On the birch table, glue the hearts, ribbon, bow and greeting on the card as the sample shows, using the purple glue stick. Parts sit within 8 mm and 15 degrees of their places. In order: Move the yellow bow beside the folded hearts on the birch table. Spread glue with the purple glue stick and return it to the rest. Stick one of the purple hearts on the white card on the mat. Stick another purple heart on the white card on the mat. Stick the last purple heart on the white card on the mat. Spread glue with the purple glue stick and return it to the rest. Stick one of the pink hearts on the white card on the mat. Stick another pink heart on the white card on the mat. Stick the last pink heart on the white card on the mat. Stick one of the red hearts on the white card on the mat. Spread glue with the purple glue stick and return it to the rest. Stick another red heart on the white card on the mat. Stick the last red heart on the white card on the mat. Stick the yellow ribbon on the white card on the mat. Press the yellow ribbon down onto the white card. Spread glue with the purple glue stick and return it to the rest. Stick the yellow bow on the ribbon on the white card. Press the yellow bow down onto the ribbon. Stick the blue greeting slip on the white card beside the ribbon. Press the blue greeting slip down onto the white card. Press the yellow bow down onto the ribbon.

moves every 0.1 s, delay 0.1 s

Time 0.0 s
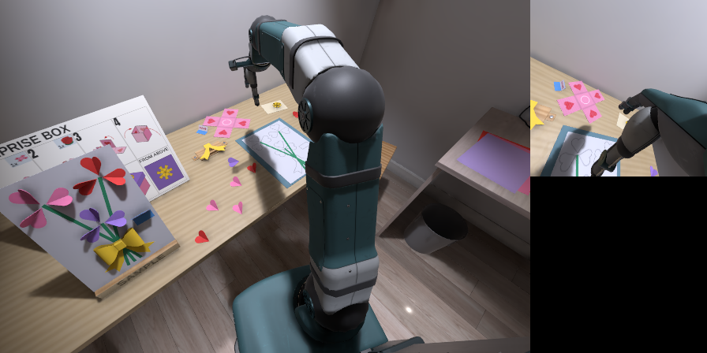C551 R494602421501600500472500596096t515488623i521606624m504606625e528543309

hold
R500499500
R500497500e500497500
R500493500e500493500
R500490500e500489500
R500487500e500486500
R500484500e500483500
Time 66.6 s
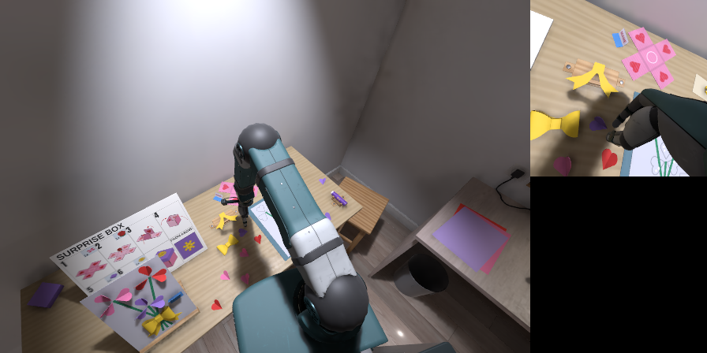C551 R481729365508580440490560579003t515533625i516559625m506543574e501589342

R488514500500502500500
R492513498500502500500
R496512497
R499511496
R501510496
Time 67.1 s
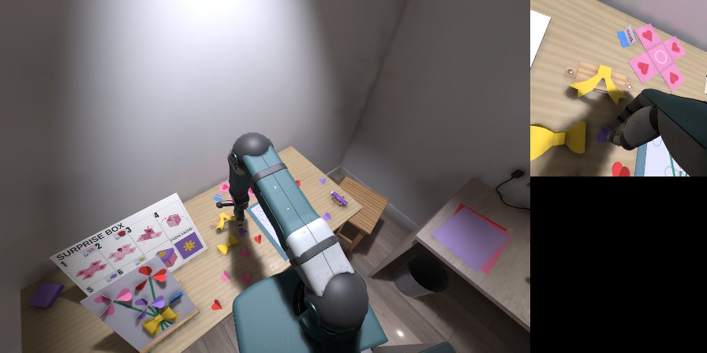C551 R476735365506579440492561579003t515533625i516559625m506543575e497596343

R501507497
R501505498
hold
hold
hold
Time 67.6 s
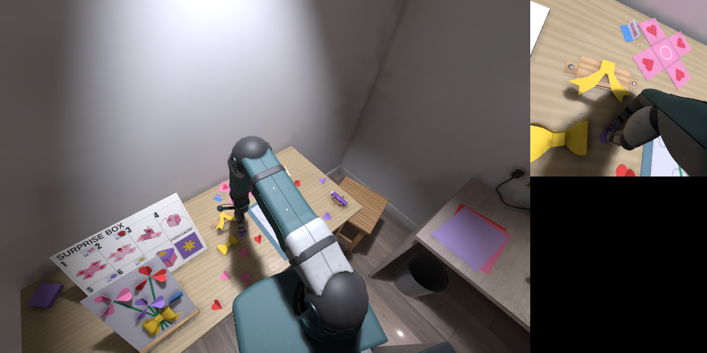C551 R476739364506580440492561579002t515533625i516559625m506543574e497598343

Rt500506500i500496500
R500501500
Rt500506500i500495500
Rt500506500i500495500
Rt500503500
R500500500t501506498i501495498m500500499
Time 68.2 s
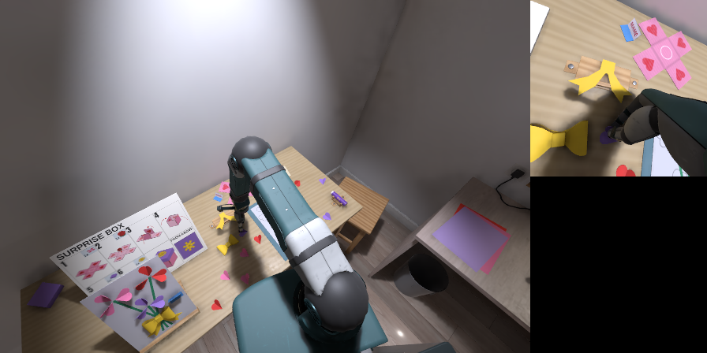C551 R476739364506580440492561579000t515540625i516554626m506543574e497598343

Rt501509496i501492496m500500497
hold
R500496500t501509497m500500497
R500490500t501508498m500500497
R503482499500499500500m500500497
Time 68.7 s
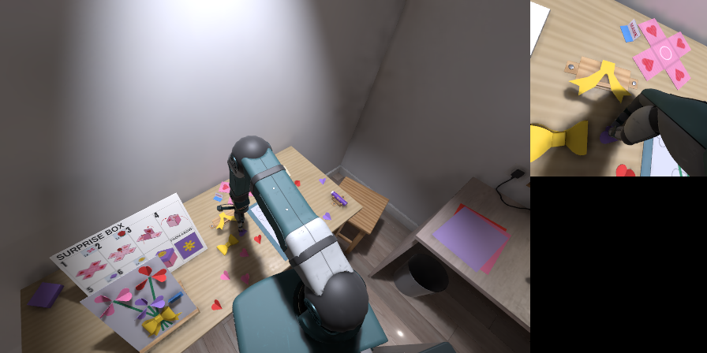C551 R476738364506580440492561579000t515542624i516553625m506543571e497598343

R508475499501497500500
R519475502501492501500i502492498m500500497
R534483505502484501500
R549492507502477500500
R558499509503472500500i501491497m500500497
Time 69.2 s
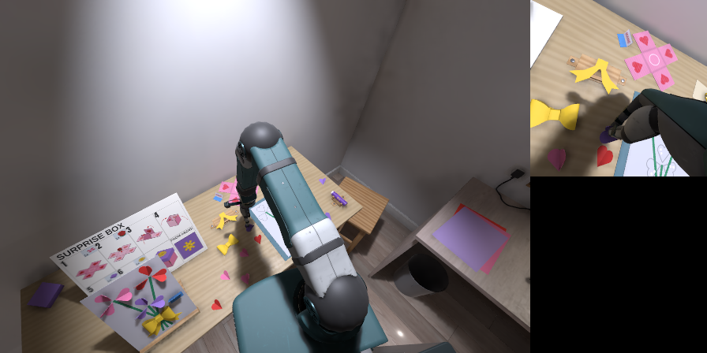C551 R487728365515581444478558578000t515542624i517554626m506543567e503587342

R561502509504471499500
R561503509504471499500
R553503507504475498500m500501498
R539503505503481498500
R524502504502488499500
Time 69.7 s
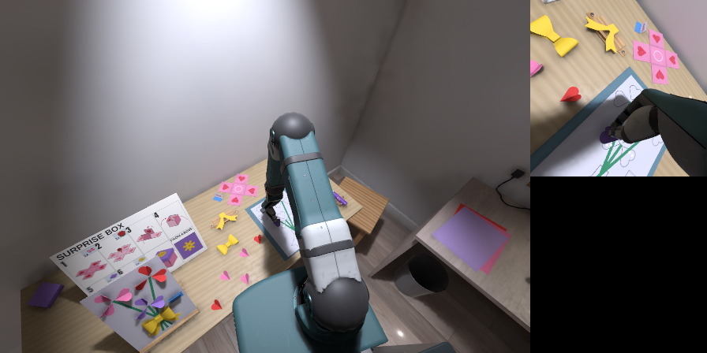C551 R517729370539584463445554564000t515542625i517553626m506544564e520585348

hold
R503500500
hold
hold
R500502500
R500505501
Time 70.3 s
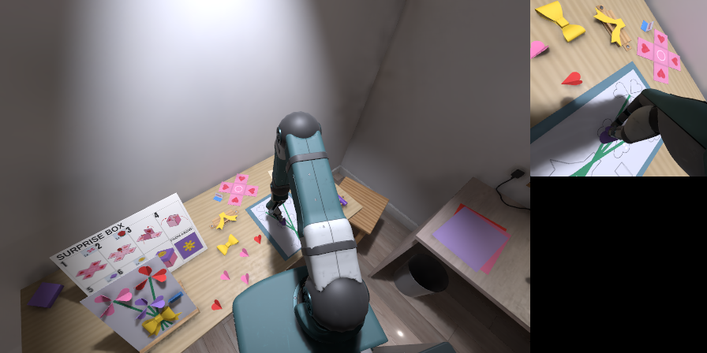C551 R522729371542584467441554560000t515542625i517553626m506545563e524585349

R500511501
R499516501
R499517501
R500514501
R500510500
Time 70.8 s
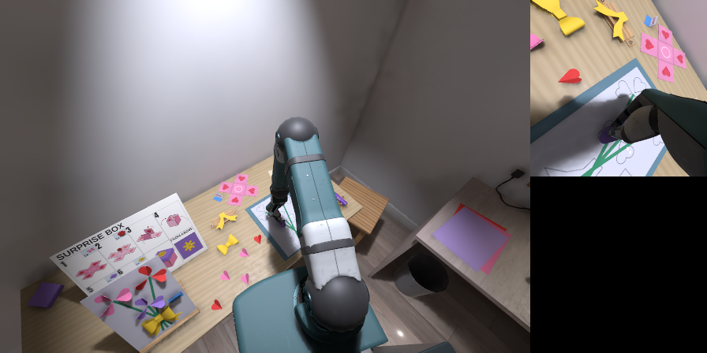C551 R522735371542584466441554560000t515542625i517553626m506545563e524591351

R500506500
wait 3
Rt501504499i500496499
Rt500501500i500499500
Rt500498500i500502500
Rt500496500i500504500
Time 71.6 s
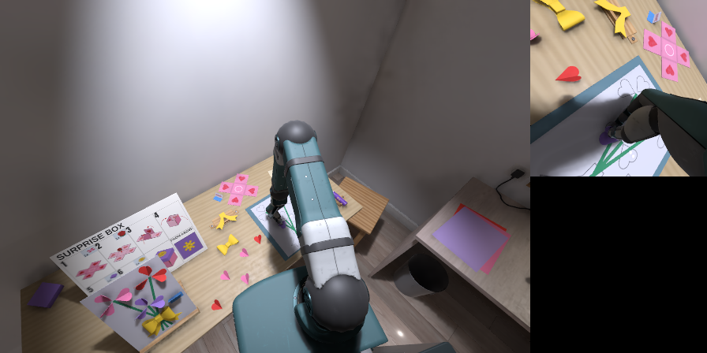C551 R522738372542584467441554560000t515541625i517554626m506545563e523593352

Rt500493499i499507499m500500502
Rt500493499i499507499m500497504
Rt500496500i498507500m500499507
Rt500499500i498506501m500500504
Rm500500503
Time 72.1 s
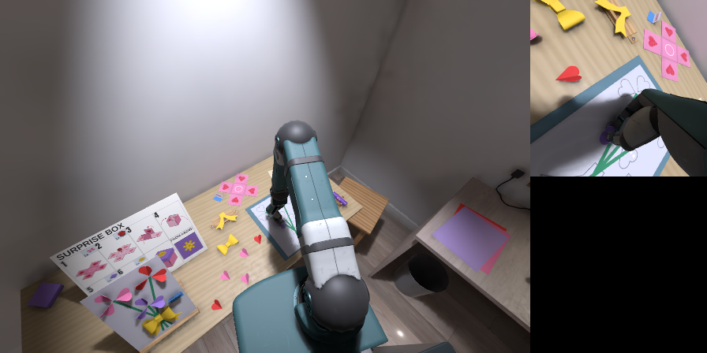C551 R522738372542584467441554560002t515533624i516559624m506543568e523593352

R500500500i499505501m500500502
R499496502i499505501m500500502
R497491503i499505501m500500502
R497485505500501500500i499501501m500500502
R500478506500504500500i500497500m500500502
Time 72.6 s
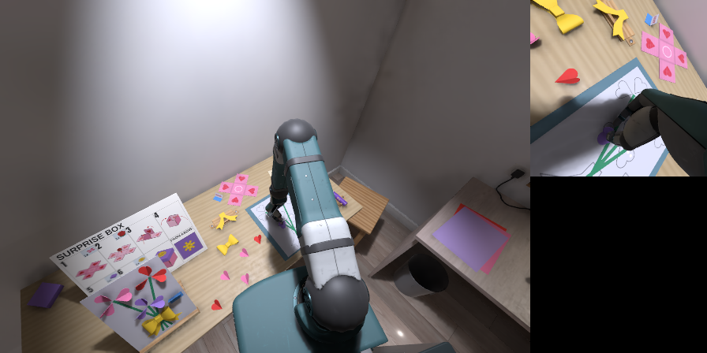C551 R521736372542584467441554560004t515534624i515563625m507543571e523592351

R508476512500513501500m500500502
R520480519500525502500m500501502
R532488526499537503500i500498500
R540495532500545503500i500499500
R544500533500548504500
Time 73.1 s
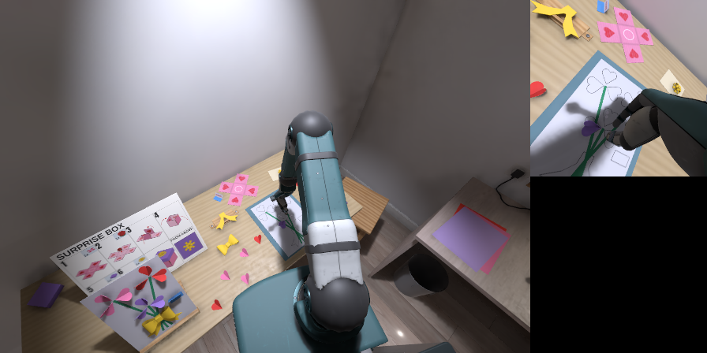C551 R529726381522585452469553579003t515534624i516560625m507544574e531585350

R545501533501548504500
R546501532501548504500
R546500532501547504500
R545500531502546504500
R544501530502545504500
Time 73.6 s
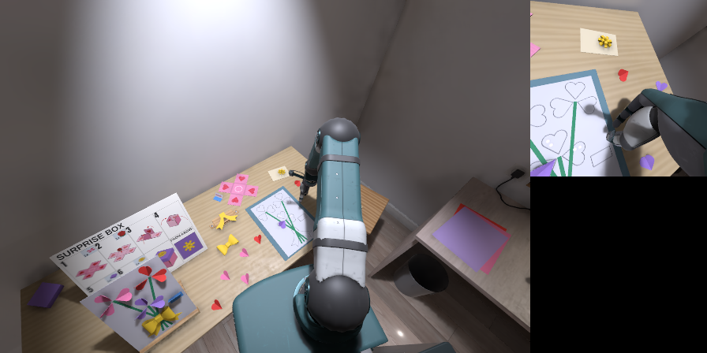C551 R550727399473585455538552576003t515534624i516560625m507544574e549591352

R543501529502545504500
R543501529502544504500
R543501530503543504500
R542501529503542504500
R540501528503541504500
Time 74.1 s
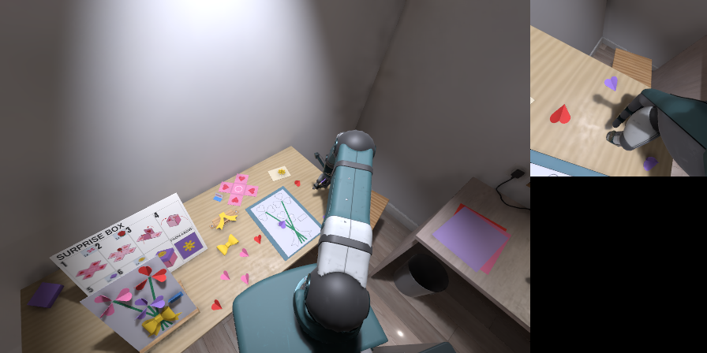C551 R572727416445583493579555528003t515534624i516560625m507544574e561601352

R538501527502540504500
R533501523502533503500
R525501517502525502500
R514500511502515501500
R506499505
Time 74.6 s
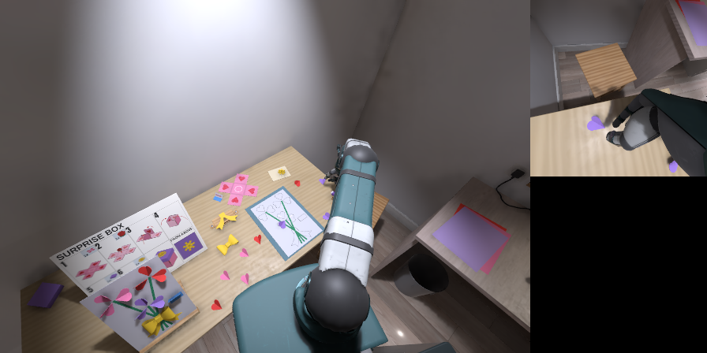C551 R588727429446579528578559482003t515534624i516560625m507544574e568613351

hold
R500500499500500500500
hold
R500501501
R501502502
R501505505500501500500
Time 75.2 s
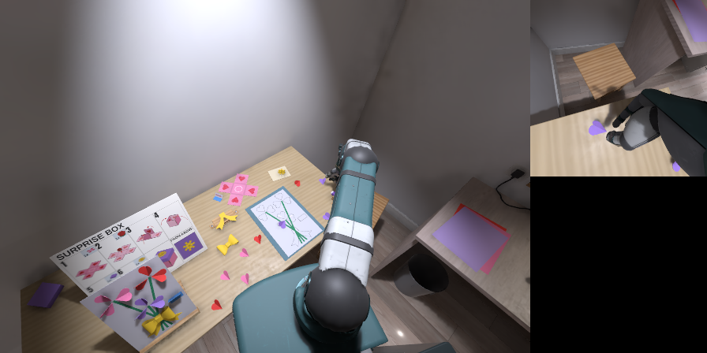C551 R589727430447579530578560480003t515534624i516560625m507544574e568614351

R502508510500502500500
R502512513
R503514514500501500500
R501514511501502500500
R498513506
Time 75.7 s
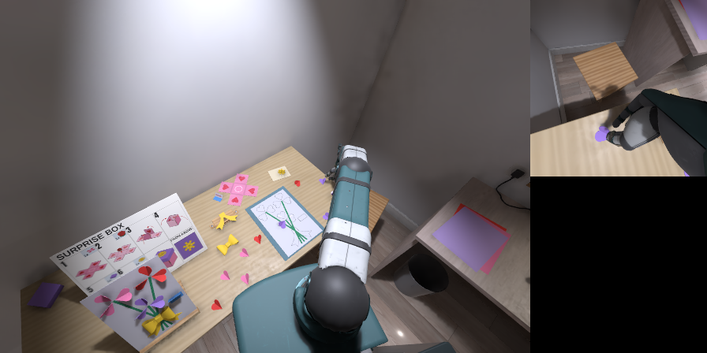C551 R590732435447579531577560478003t515534624i516560625m507544574e568626351

R496512503
R496511502500500500500
R497509501
R497506501
R498503501
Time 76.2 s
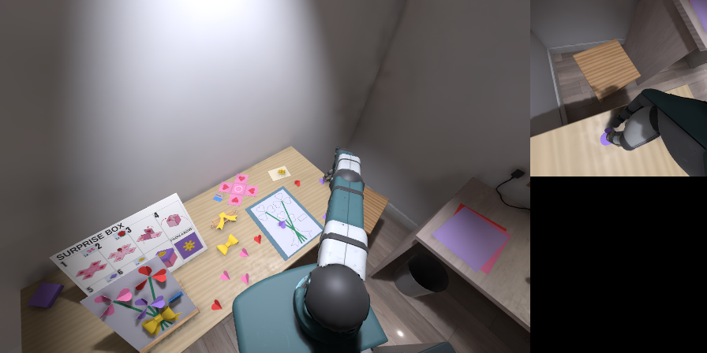C551 R589738437448579532577560477003t515534624i516560625m507544574e566637350

hold
hold
Rt500505500i500496500
hold
Ri500496500
R500500500t500504500i501495500
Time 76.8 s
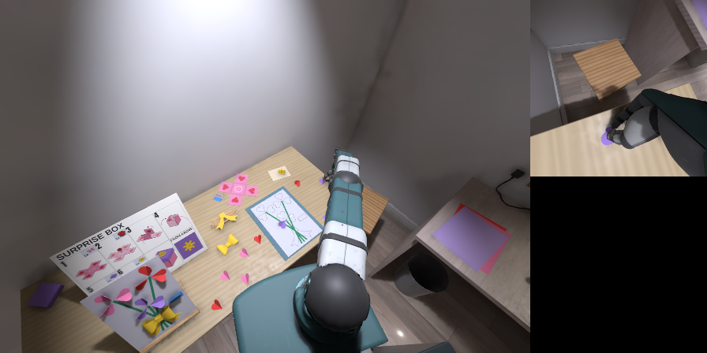C551 R588739437448579532577560478000t515537624i516557625m507544574e566638350

Rt500504500
Rt500504500i501496500
R500501500t500503499i500496499
R500500500t501506497i501492497m500500497
R500499500t501507497
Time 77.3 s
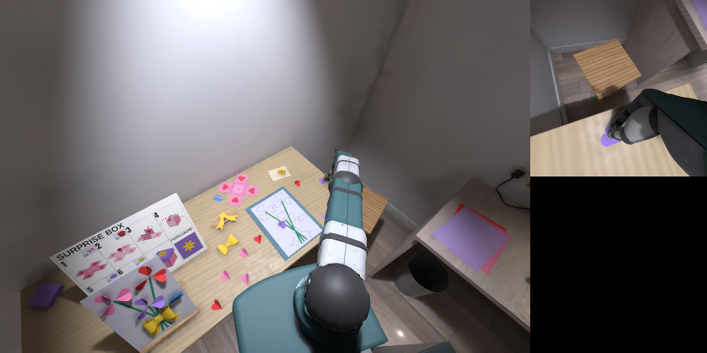C551 R588739437448579532577560478000t515540625i517553626m507544574e566639350

R500493500t501510497i502491497m500500497
R500487499m500500497
R498479496500502500500m500500497
R494474490499505501500t501508497i501491497m500500497
R483477477498512502500
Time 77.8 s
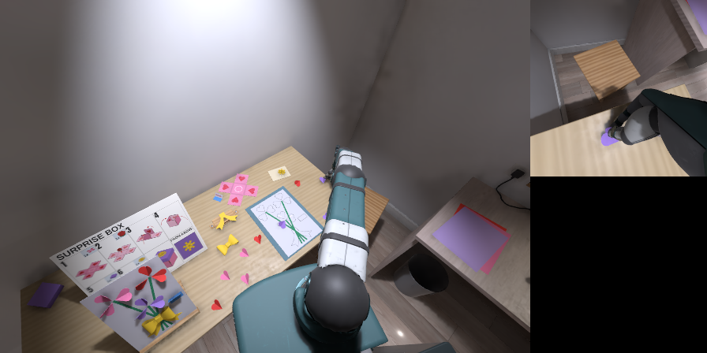C551 R588734436448579533576560477000t515541624i517552626m507544569e567629351

R471486463497519504500m500500497
R461494451495524504500
R456499446494527504500
R454502444494528504500i501492497m500500497
R453503444493527503500
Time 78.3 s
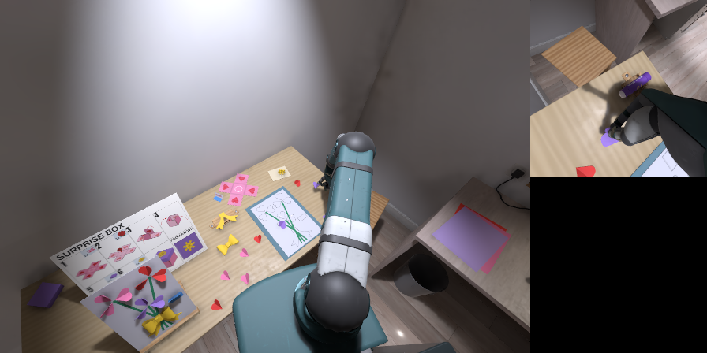C551 R573727417457578546560562450000t515541624i517552626m507544566e561600352

R453503443493527502500
R453503445493526501500m500501499
R454503446493524500500
R457503450493521499500
R467502461494516499500
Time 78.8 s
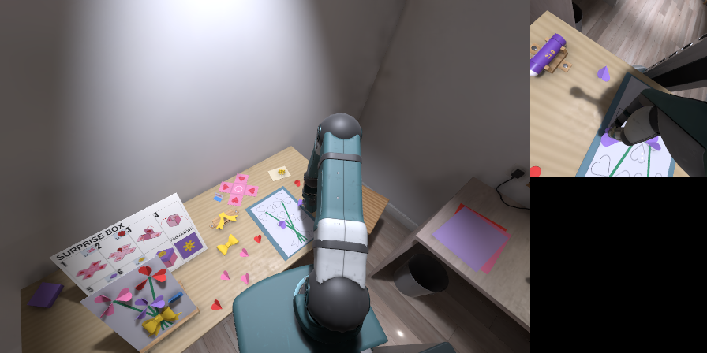C551 R550729389479582553527557423000t515541624i517552626m507545563e546587350

R478502473495510499500
R489502486497505499500
hold
hold
hold
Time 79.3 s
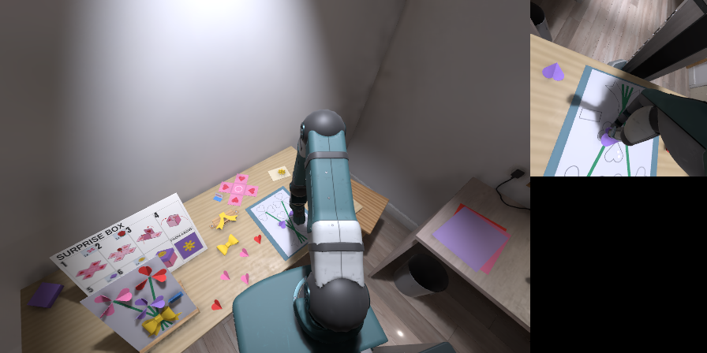C551 R540729376490585551514552416000t515541624i517552626m507545563e538584350

hold
hold
R500502500
R499505500
R499511500
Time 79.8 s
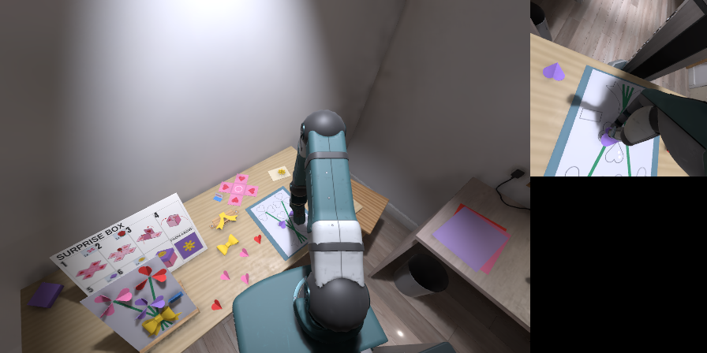C551 R540730376490586551514552416000t515541624i517552626m507545563e538585350

R499516501
R499517501
R499515500
R500510499
R500505500
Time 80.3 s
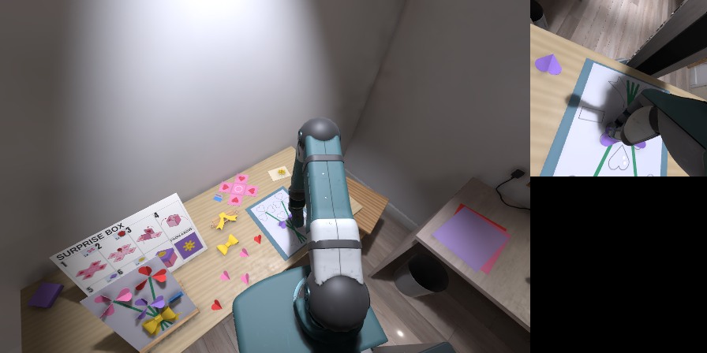C551 R539738376490586550514551415000t515541624i517552626m507545563e537591352

R500502500
R500501500
hold
hold
Rt501504499i501496499
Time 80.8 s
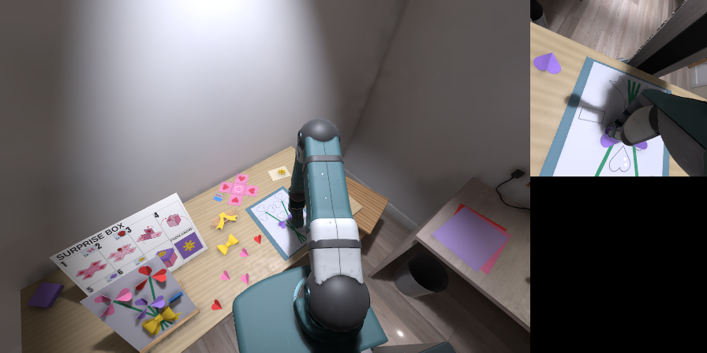C551 R539738376490586551514552416000t515541624i517552626m507545563e537593353

Rt501500500i500499500
Rt500498500i500502500
Rt500496500i499504500
Rt500494500i499508500m500499503
Rt500494500i498511499m500499507
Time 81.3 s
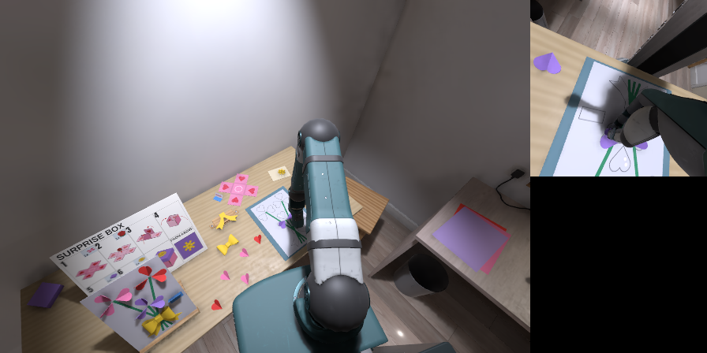C551 R539738376490586551514552416000t515537624i517552626m507545563e537593353

Rt500497500i499509499m500498507
Ri499507499m500500507
Rt500501500i499505500m499500505
Ri499505501m500500502
R501497498m500500502
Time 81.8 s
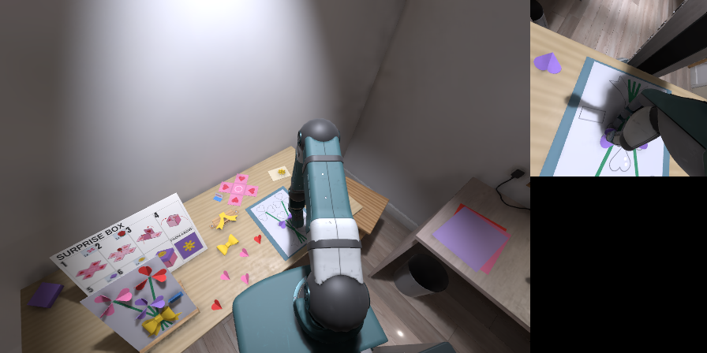C551 R539738376490586551514552416003t515534624i516560624m506543573e537593353

R501492496
R502485495500499500500i499502501
R503478496500498500500i500498501
R507476497501493501500i500496500
R514480500501486502500
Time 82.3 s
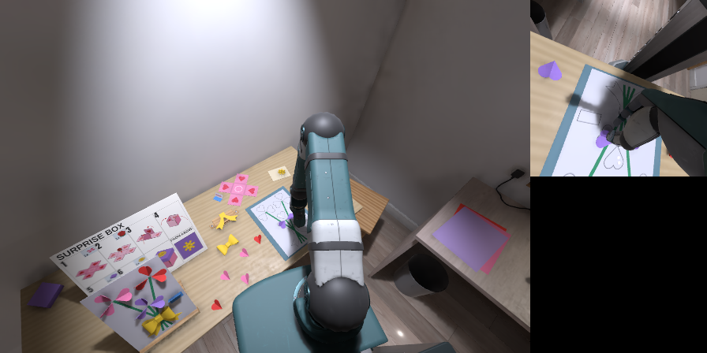C551 R540731374488585551516552416004t515534624i515563626m507543574e538587351

R522488502501478503500
R528495504501473503500i500499500
R530499504502470503500
R530501505503468503500
R530501506503467503500
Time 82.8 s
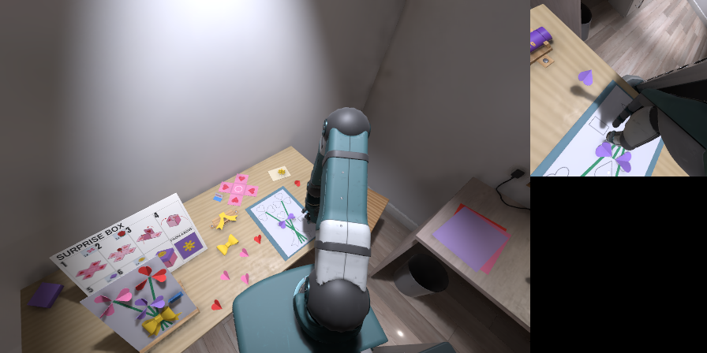C551 R552727375462583542548556432002t515534624i516559625m507543574e550582348

R530501506502466502500
R530501506502466502500
R530500506502465502500
R529500506503464501500
R528501506503464501500
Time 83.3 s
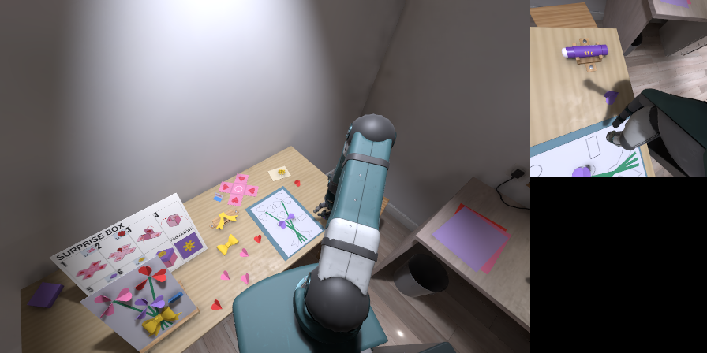C551 R568727378441580513575560474002t515534624i516559625m507543574e564584345

R528501506502463501500
R528500507502462500500
R527500507502463500500
R526500507502463500500
R522500506502468500500
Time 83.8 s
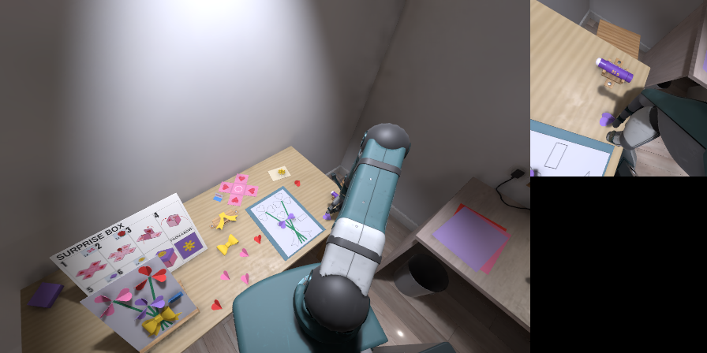C551 R582727380443579476574561529002t515534624i516559625m507543574e573589344

R516500503501476500500
R509500502501485500500
hold
hold
hold
